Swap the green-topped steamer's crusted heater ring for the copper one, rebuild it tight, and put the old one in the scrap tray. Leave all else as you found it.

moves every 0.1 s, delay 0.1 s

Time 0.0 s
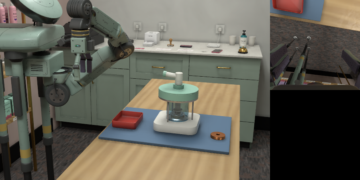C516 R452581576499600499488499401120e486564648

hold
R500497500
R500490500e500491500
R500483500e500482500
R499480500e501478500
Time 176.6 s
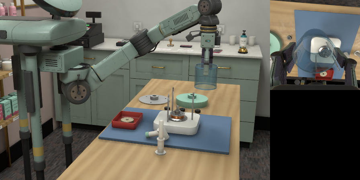C516 R569578601501600500477500403087e509559654

R448500484500509501500e491498519
R456507486500508501500e493501517
R468510490500506501500e496502512
R482508495e499502507
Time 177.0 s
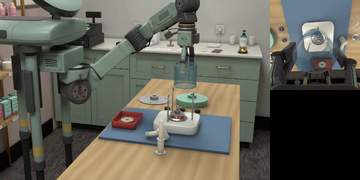C516 R548577594502600500465501406087e504557662

R493503498499501501500e500502503
Re501501500
R501500500
hold
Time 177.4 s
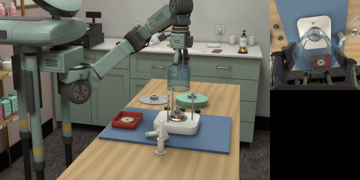C516 R544579593501600499462500407087e503557663

hold
R500505500
R500510500500501501500
R501516500
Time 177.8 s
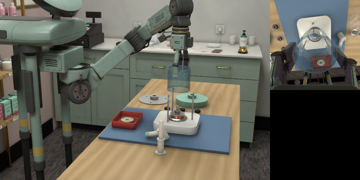C516 R544581592501600500462500407087e504558664

R501521500
R500526501
R500530501
R500532500e502511510
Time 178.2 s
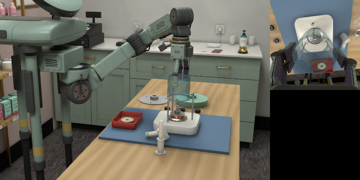C516 R544590593500600500462499408087e505562667

R500533500
R500532500
R500530500
R500523500
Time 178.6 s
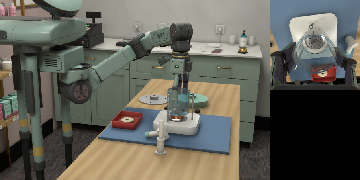C516 R544604592500600499462499408087e507567671

R499514500
R499506500
hold
hold
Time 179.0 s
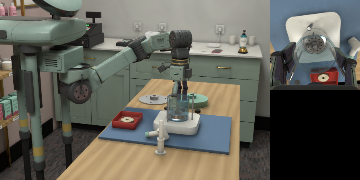C516 R544609592500600500461500408087e508571672

R501502500500500500515
hold
hold
hold
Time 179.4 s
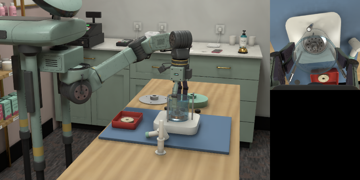C516 R544610592500600500461500408095e508571672

hold
hold
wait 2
R500487500
R500474500
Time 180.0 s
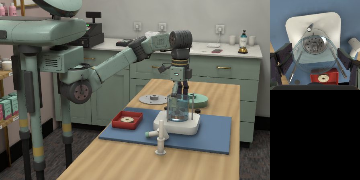C516 R544610592500600500462500408103e508571672

R499464500
R499461498500500500460
R496464491500500500460
R492471480501500500460e498481478
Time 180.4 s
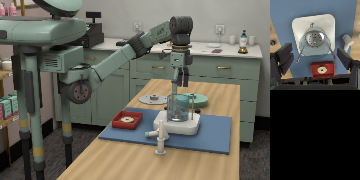C516 R544594592500600499462499408102e506565669

R487483465501500500460e503485470
R482493453500500500460e513499463
R480503449500500500460e516506462
R480508449500500500460
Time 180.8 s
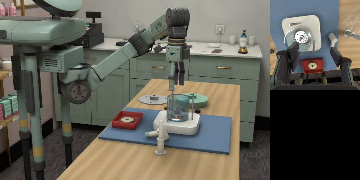C516 R538588576500600500462500408070e508561657

R480513449500500500464
R480516449
R480519449e508510460
R482519453e510516461
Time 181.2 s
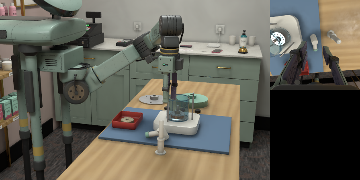C516 R529594554500600501462501408034e513562640

R485518461e507514467
R488515470
R494508484
R498503495
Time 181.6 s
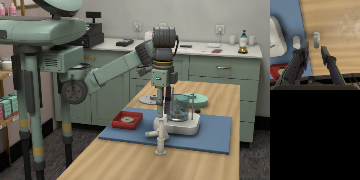C516 R523601539500600501462501408030e516567625

hold
hold
R500509500
R500519501
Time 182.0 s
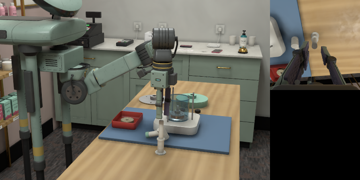C516 R523602538500600500462500408030e516567624

R501526501
R501527501
R500527500
R500525500
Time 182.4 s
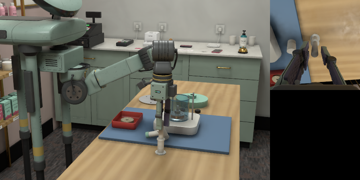C516 R523613539500600500462500408030e518571626

R500518500
R500512500
R500505500
hold
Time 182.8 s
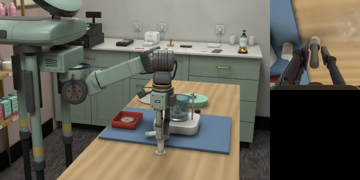C516 R523620538500600500462500408030e520575627

hold
R500500500500500499477
hold
hold
hold
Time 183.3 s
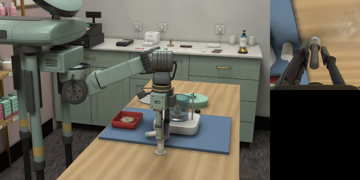C516 R523620538501600500462500408026e520575627

hold
hold
hold
hold
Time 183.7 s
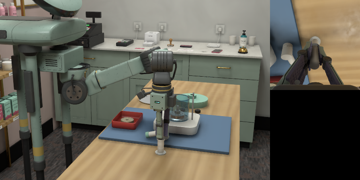C516 R523620538501600500462500408014e520575627

hold
hold
hold
hold
R501488503
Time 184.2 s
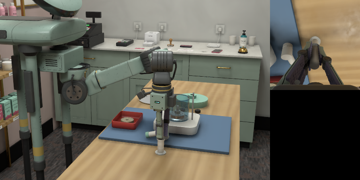C516 R523620538501600500462500408013e520575627

R503475507
R505463514
R508458520
R510455525
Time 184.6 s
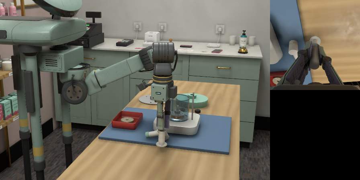C516 R524611542501600500462500408013e518571629

R510457528
R511460531
R513461534
R514464536
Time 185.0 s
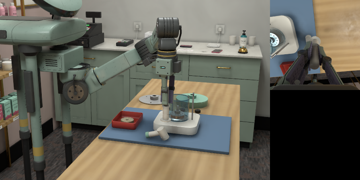C516 R529592553501600500462500408013e515564636

R515467538e490487522
R516474541e487486526
R517480544e484485530
R518488547e485490532
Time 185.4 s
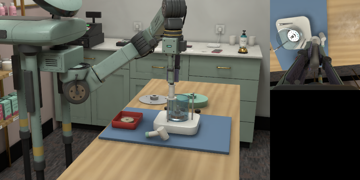C516 R535578570501600500462500408013e510559646

R518496547e488496533
R515504539e492503528
R511508529
R506506516
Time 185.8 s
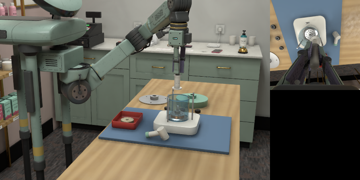C516 R542576589501600500462500408013e505557660

hold
hold
hold
R500510499500499500500
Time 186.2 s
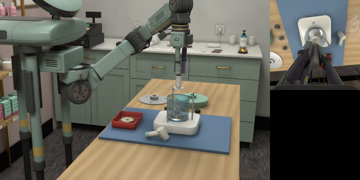C516 R543577593501600500461500408013e504558663

R501520499
R501527500
R500530500
R500528500
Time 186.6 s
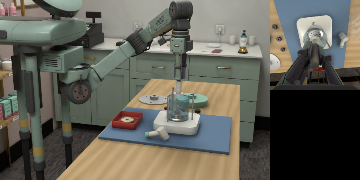C516 R544584593501600500462501407013e506562665

R500524500
R500519500
R500516500
R500513500
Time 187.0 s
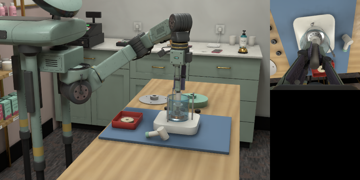C516 R544595593501600500462501407013e507567668

R500511500
R500506500
hold
R500501500
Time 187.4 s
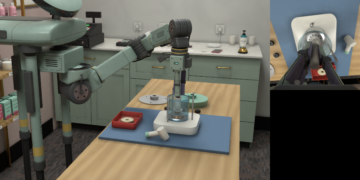C516 R544599592501600500462500407013e508569670

hold
R500501500500500500516
hold
hold
hold
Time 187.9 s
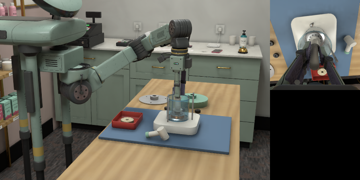C516 R544600592501600500462500407023e508569670

hold
hold
hold
hold
R500488500e497491497
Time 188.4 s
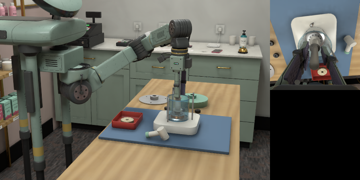C516 R544600592501600500462500407030e508569670

R500476500
R499466500
R500464500
R499465504500499500500
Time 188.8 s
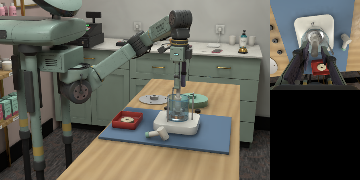C516 R544589593501600500462500407030e507564668

R497472511501498500524
R495484527501496500500
R493496541500493500500
R492506550500491501500e479506542
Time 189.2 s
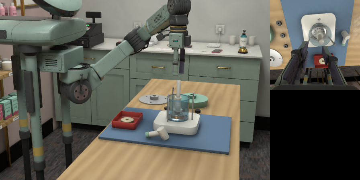C516 R542579600501600501466501406038e503560668

R491512550500491501500e477509542
R491518549500492500500e477514542
R491520548500492500500e477517540
R492522547500492501500e476518537
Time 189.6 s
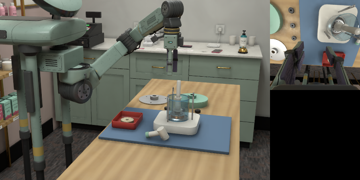C516 R538585622501600500479500402054e494564686

R492523547500492501500e473517534
R492524547501492501500e464508531
R492525545501492501500e462506528
R492526545500492500500e466514527
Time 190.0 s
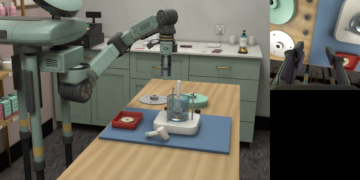C516 R534595642500600500491500400054e481570701

R492527545500492500500e464512524
R492528544500493500500e461507520
R491528544501493501500e464510518
R492529544500492501500e469518517
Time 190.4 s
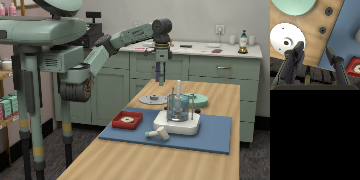C516 R530607661500600500502500400054e465575711

R493530543500492500500e466511513
R493530542501493500500e464504509
R492528540501493500500e469507508
R494525535500494500500
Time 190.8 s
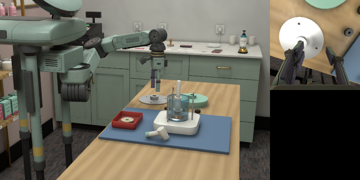C516 R527619679500600500513500401054e450579717

R495519526500496500500
R498510514
R499503505501499500500
R500500500
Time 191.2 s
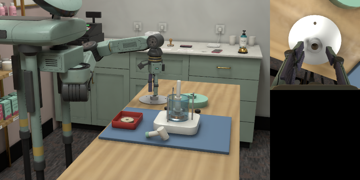C516 R525626688500600500518500402054e443584719

hold
R500501499
R501509499
R501516500
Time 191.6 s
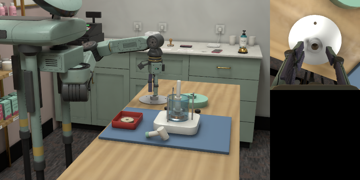C516 R525627688500600500519500402054e443584719

R501517500
R500512500
R500506500
hold
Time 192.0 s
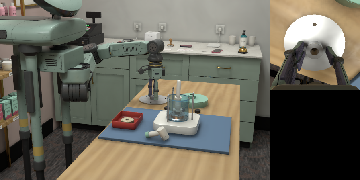C516 R526633688500600500518500402054e443587720

hold
R500500500500500500474
hold
hold
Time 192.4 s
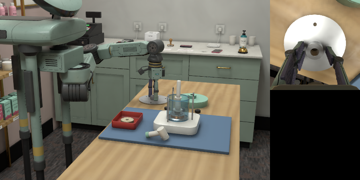C516 R526633688500600500519500402050e443588720

hold
hold
hold
hold
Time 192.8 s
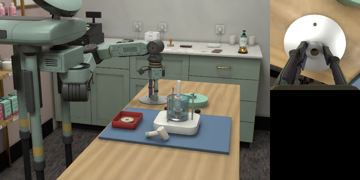C516 R526633688500600500519500402040e443588720

hold
hold
hold
R500488497
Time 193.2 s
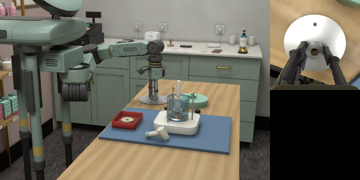C516 R526633688500600500519500402040e443588720

R501474492500501500500
R503461482500503499500
R505455474500504500500e516473489
R506455467500504500500e520471487
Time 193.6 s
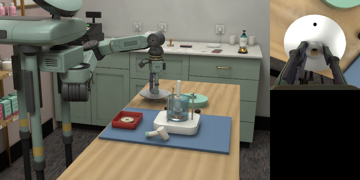C516 R526621683500600500516500401040e445583719

R507457464500505500500e524475486
R507460461500505500500e530485487
R507463460500505500500e536493487
R508466459500506500500e539495485
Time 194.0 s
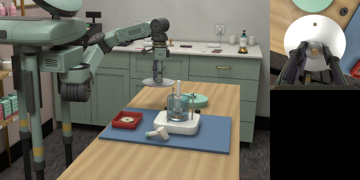C516 R529603667500600500509500400040e456573713

R508467456500506500500e541494482
R508469454500506500500e540491477
R508471453500506500500e537488474
R509474452499506500500
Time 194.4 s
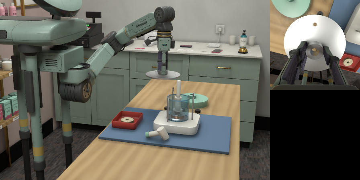C516 R533590648500600501500501400040e473570705

R509477451499507500500
R509480449500507500500
R509483448500507499500
R509487447500507499500e523484462
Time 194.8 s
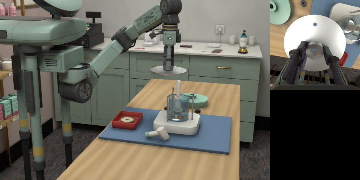C516 R537580627499600501490501400040e487563691

R509491447500507499500e521487461
R510496445500507499500e522490459
R510500447499507500500e522495460
R508503456499506500500e518498467
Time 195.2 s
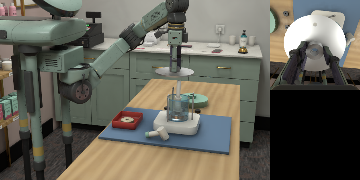C516 R541578604500600501480501402040e497557674

R506505467499505499500e513500476
R503504482
R501501495
hold
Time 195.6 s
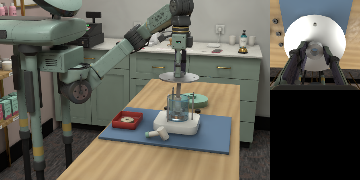C516 R543579592500600500474500403040e503557663

hold
R500505501
R500510501501500501500
R500516501
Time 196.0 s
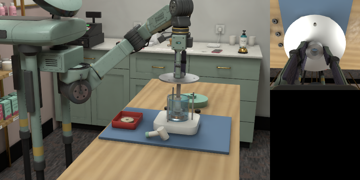C516 R543581592500600500474500403040e503557664

R500519501500500500500
R500522501
R500523500
R500521500
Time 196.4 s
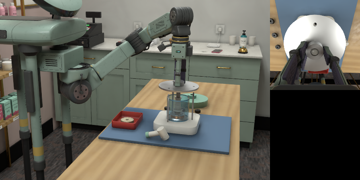C516 R544590593500600501474500403040e505561666

R500517500
R500514501
R499512500
R500507500
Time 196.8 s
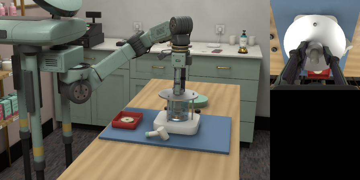C516 R544597593500600500474500403040e506564669

hold
hold
hold
R499501500500500500514
hold
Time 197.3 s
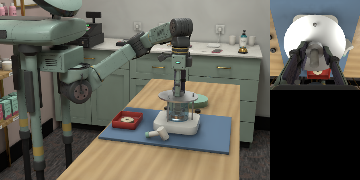C516 R544599592500600500474500403040e506565669

hold
hold
hold
hold
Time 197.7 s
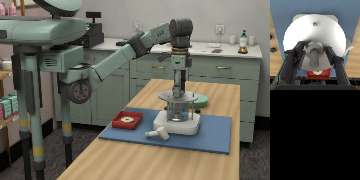C516 R543599592500600500474500403054e506565670

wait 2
R501487500
R501475500e495486492
R500465500
R499462501500499500479
